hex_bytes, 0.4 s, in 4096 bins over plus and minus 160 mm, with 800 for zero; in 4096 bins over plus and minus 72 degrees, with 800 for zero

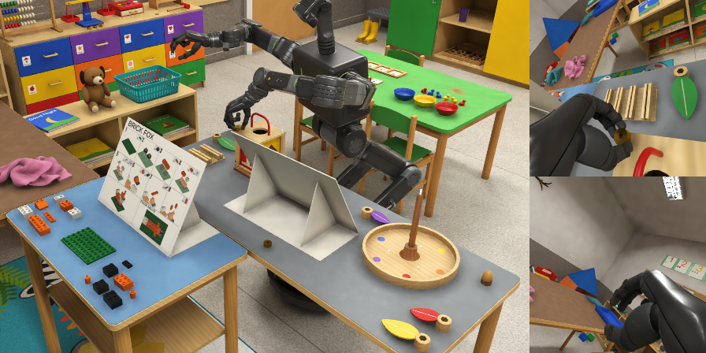R -334 742 2223, -75 64 -15, -63 -77 -12, 26, tips 15 26 124, 24 67 126, 6 67 126, -10 41 66, -21 40 60. L -82 906 1904, 1 100 0, 98 -1 -20, 16, tips 21 -32 124, 24 -65 125, 6 -61 124, -10 -40 58, -21 -39 53. Base. Camera 1812, 1 51 86, 100 -2 0

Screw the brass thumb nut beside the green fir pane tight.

8048007FE800800800BA38008008008008008008008008008008008008008008007E47ED802807800A2CFFF7C18028057FE80D7F77FC7F38058008008007FB7F47F3800800800
